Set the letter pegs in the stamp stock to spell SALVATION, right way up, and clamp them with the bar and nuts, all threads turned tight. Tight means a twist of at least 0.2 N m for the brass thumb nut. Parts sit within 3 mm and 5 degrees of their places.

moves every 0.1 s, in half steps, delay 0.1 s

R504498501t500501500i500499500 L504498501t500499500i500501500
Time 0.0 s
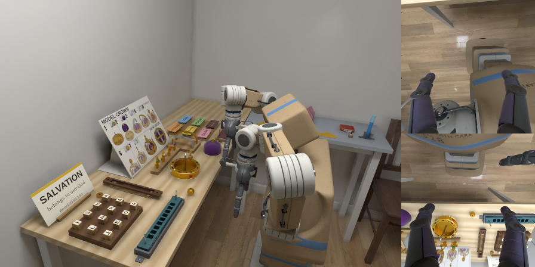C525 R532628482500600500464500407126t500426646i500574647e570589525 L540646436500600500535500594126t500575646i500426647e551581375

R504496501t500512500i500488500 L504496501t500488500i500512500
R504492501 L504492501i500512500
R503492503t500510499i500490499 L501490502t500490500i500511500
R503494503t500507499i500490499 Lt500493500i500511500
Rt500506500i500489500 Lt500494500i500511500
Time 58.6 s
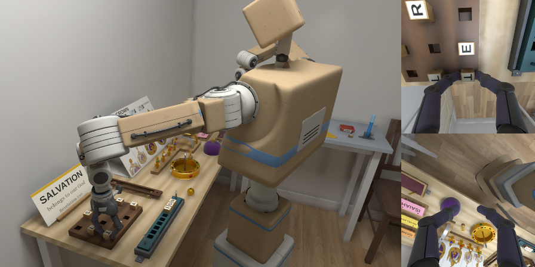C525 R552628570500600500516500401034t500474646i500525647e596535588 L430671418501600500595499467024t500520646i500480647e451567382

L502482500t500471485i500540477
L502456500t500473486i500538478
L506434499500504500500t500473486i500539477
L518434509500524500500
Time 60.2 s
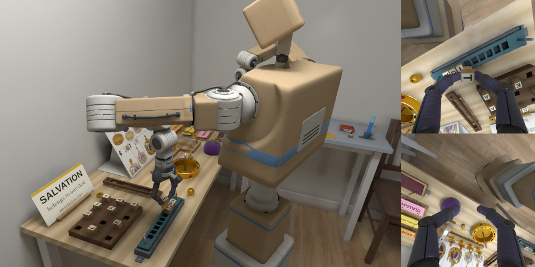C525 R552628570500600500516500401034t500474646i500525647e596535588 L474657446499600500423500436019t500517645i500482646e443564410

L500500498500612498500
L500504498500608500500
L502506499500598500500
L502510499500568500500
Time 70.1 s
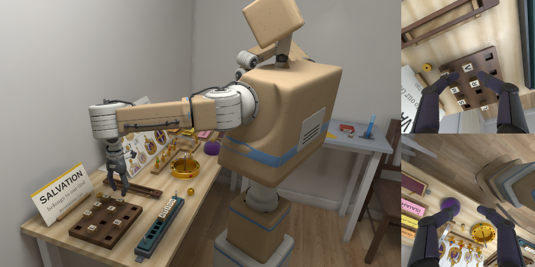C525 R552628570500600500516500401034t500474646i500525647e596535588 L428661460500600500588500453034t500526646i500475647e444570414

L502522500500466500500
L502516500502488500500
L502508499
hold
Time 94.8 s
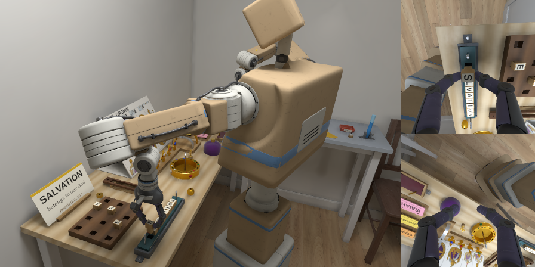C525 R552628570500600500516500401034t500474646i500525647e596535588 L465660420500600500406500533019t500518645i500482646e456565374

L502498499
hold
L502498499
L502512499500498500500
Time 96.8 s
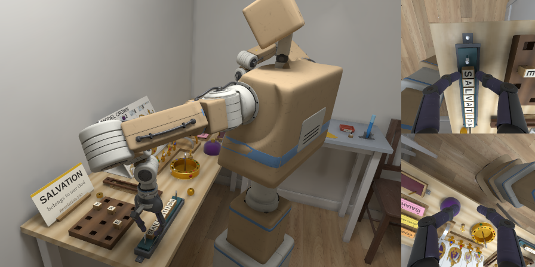C525 R552628570500600500516500401034t500474646i500525647e596535588 L465666420501600500405500531029t500523645i500478646e455568376

L480456547500456500500t500507501i500493500e473484543
L464474578500424500500t500510501i500491500e456488578
L455490600500400500500i500492500e452496602
L452498612500388500500
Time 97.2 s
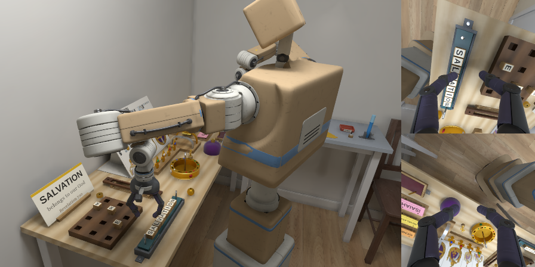C525 R552628570500600500516500401034t500474646i500525647e596535588 L459659432500600500400500491044t500531646i500470646e450564383

L449498613500386500500
L449496613500386500500
L449496615500392500500
L451496614501422502500
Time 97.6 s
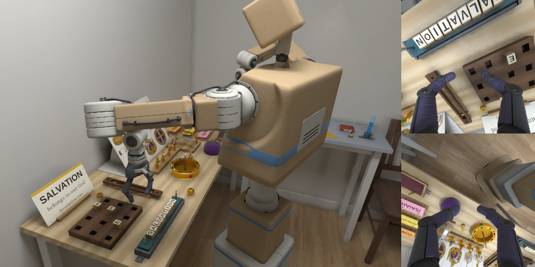C525 R552628570500600500516500401034t500474646i500525647e596535588 L448659456501600499439500421049t500533646i500467646e444566407

L449496615501450502500e506504619
L448498611501476502500e515498621
L449498605
L461504583
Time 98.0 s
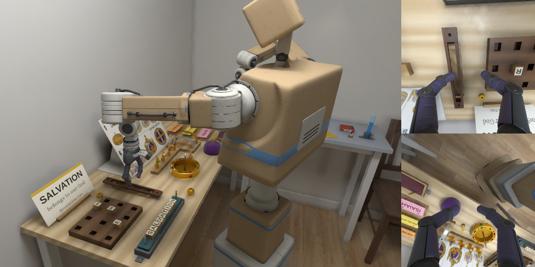C525 R552628570500600500516500401034t500474646i500525647e596534588 L437659481501600499468500405049t500533646i500467646e445566431

L474508555
L486512525
L495514505
L499512498
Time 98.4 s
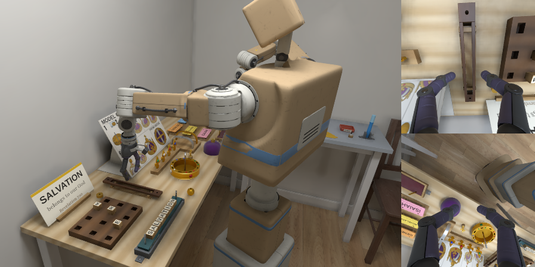C525 R552628570500600500516500401034t500474646i500525647e596534588 L433662492500600500467500405049t500533646i500467646e451569447

L500508498
L503504497
L503502497
hold
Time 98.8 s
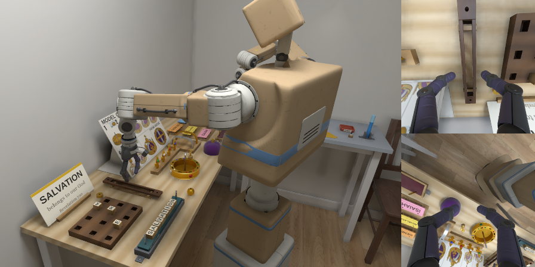C525 R552628570500600500516500401034t500474646i500525647e596534588 L432664492500600500467500406049t500533646i500467646e451570447

hold
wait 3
L501496494
hold
hold
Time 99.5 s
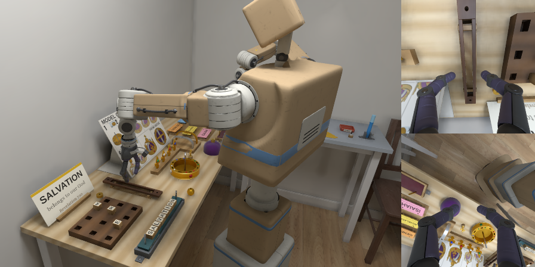C525 R552628570500600500516500401034t500474646i500525647e596534588 L432664492500600500467500406049t500533646i500467646e451570447

hold
L501508496
L503522495
L503540495
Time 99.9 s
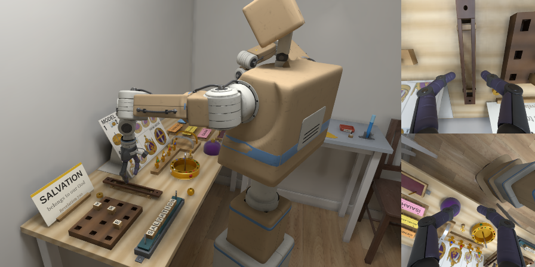C525 R552628570500600500516500401034t500474646i500525647e596534588 L432665491500600500467500406049t500533646i500467646e451570447

L503552497t500494500i500506500
L503546497t500497500i500504500
L503532497t500487497i500518496
L503514497t500495500i500505500
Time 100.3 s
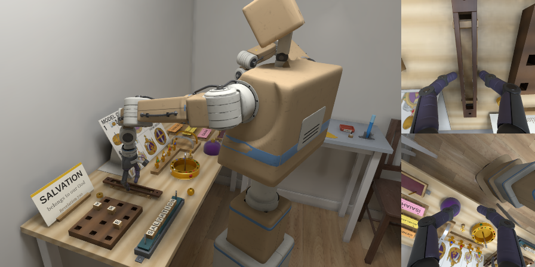C525 R552628570500600500516500401034t500474646i500525647e596534588 L432675491500600500467500406041t500529646i500471646e454577450

Lt500496501i500503501
Lt500493499i500510498
Lt500482493i500528489
L501494496t500472487i500541478
L501486496t500474488i500538480
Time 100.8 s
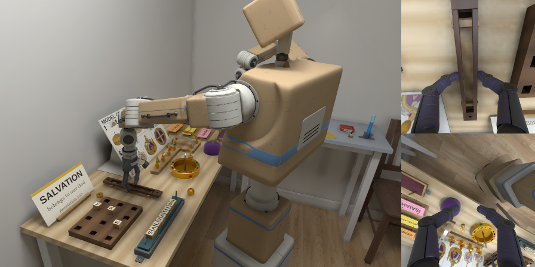C525 R552628570500600500516500401034t500474646i500525647e596534588 L432677491500600500467500406031t500524646i500477646e455578450

L503466497t500473488i500539480
L505446497t500474489
L505428495
L509424490
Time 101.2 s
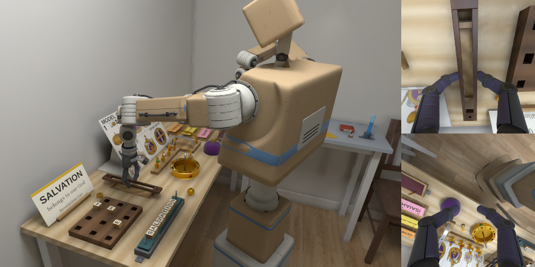C525 R552628570500600500516500401034t500474646i500525647e596534588 L432670491500600500467500406029t500523645i500477646e453574448

L518436476500504498500
L530458462500512500500t500475489i500538481e478462455
L545478443498530500500e480464448
L557492429499546498500e480480437
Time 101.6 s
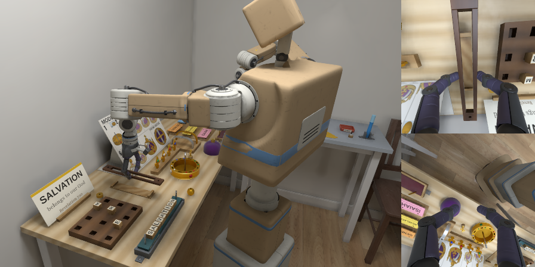C525 R552628570500600500516500401034t500474646i500525647e596534588 L437658486499600501461500408029t500523645i500477646e446564436

L562498425500562498500e484488432
L562500425499572498500
L561496427499576498500
L561500427498576500500
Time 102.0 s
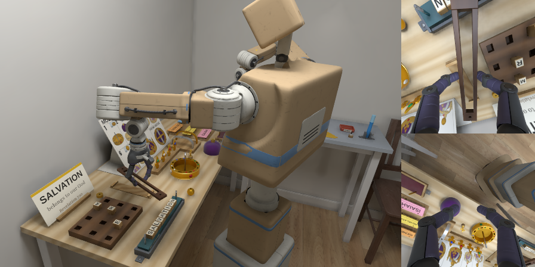C525 R552628570500600500516500401034t500474646i500525647e596534588 L447657472499600501428500430029t500523645i500477646e444562425

L559498426500576500500
L562498425499576498500
L561496427499574498500
L559498426498574500500
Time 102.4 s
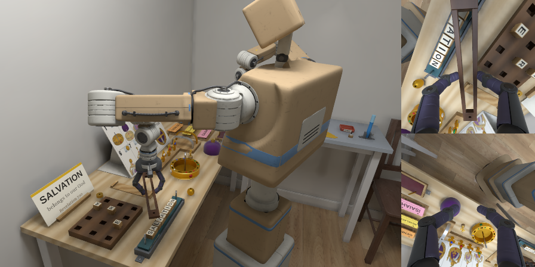C525 R552628570500600500516500401034t500474646i500525647e596535588 L459657456500600500402500479029t500523645i500477646e443562413

L553500435500564500500
L544502447500552500500
L529502466498532500500
L517504482498516500500
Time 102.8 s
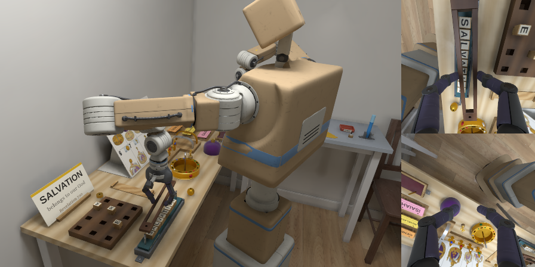C525 R552628570500600500516500401034t500474646i500525647e596535588 L470658443500600501403499525029t500523645i500477646e444563404

L506506493
L503504497
L502500499500500500500
hold
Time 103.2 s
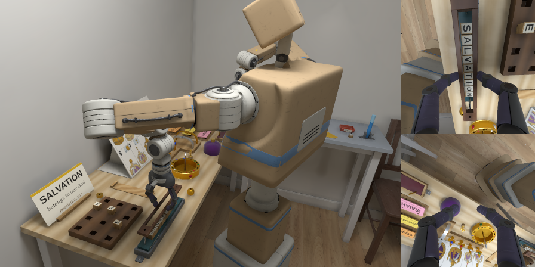C525 R552628570500600500516500401034t500474646i500525647e596535588 L472659440500600500405500532029t500523645i500477646e444565403

L502498500
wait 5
L502498500
hold
hold
hold
L502502500
L502506500500502500500
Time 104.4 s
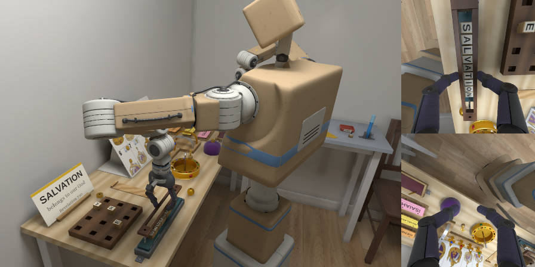C525 R552628570500600500516500401034t500474646i500525647e596535588 L472660440500600500405500532029t500523645i500477646e444565403

L502508500
L502506499
L502506499
L500506498
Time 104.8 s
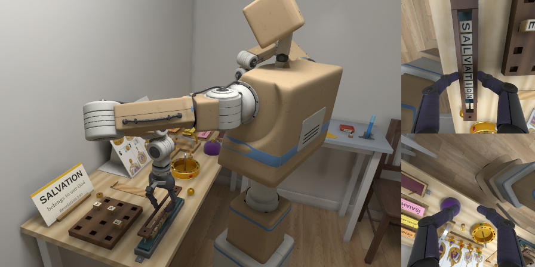C525 R552628570500600500516500401034t500474646i500525647e596535588 L472661441500600500406500533029t500523645i500477646e444566403

L500504498
L502500499
hold
hold
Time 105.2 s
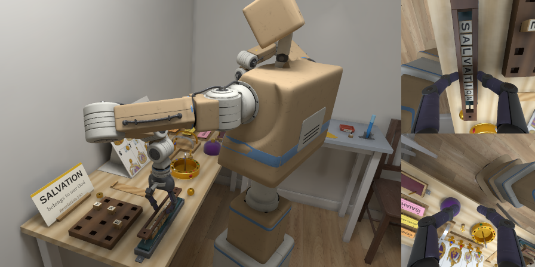C525 R552628570500600500516500401034t500474646i500525647e596535588 L472663440500600500406500533029t500523645i500477646e444567403

L502502500
L502508500
L502512499
L502512499
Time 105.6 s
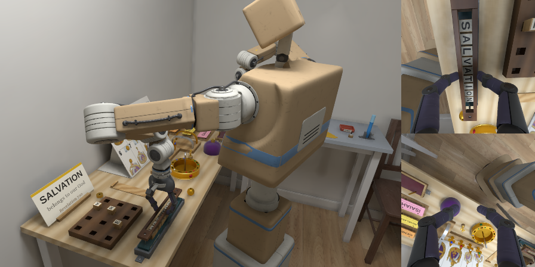C525 R552628570500600500516500401034t500474646i500525647e596535588 L472664441500600500406500533029t500523645i500477646e444568403

L502508499
L502506499
L502502500
hold
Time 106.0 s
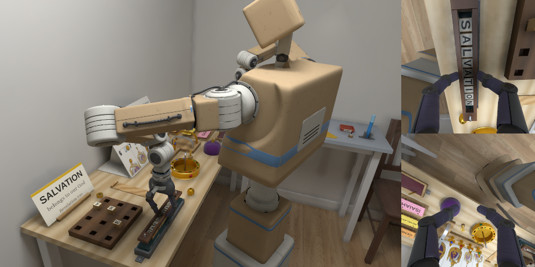C525 R552628570500600500516500401034t500474646i500525647e596535588 L472667440500600500406500533029t500523645i500477646e444569404

L502498500
hold
L502500499
L502502499
hold
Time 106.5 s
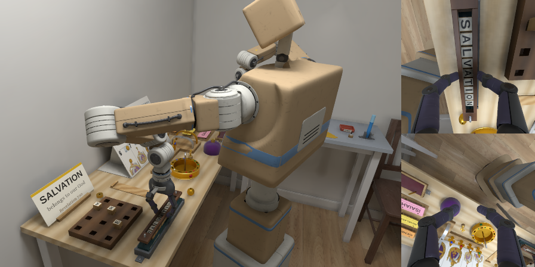C525 R552628570500600500516500401034t500474646i500525647e596535588 L472667441500600500406500533029t500523645i500477646e444570404

hold
hold
L502500500
L502502500t500481493i500530487
Lt500493498i500511497
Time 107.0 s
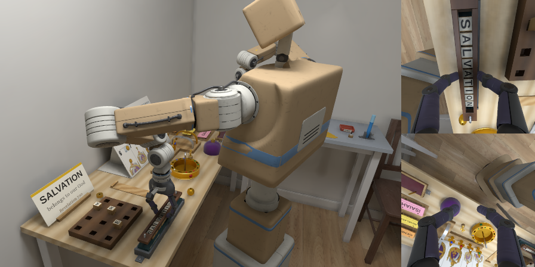C525 R552628570500600500516500401034t500474646i500525647e596535588 L472668441500600500406500533029t500523645i500477646e445570404

Lt500501500i500499500
Lt500503500i500497500
Lt500504500i500495500
L502498499t500506500i500494500
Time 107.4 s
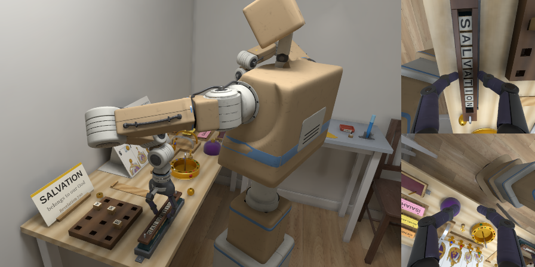C525 R552628570500600500516500401034t500474646i500525647e596535588 L472668441500600500406500533035t500526645i500474646e445570404

hold
hold
hold
L502492499
L500484500500498500500
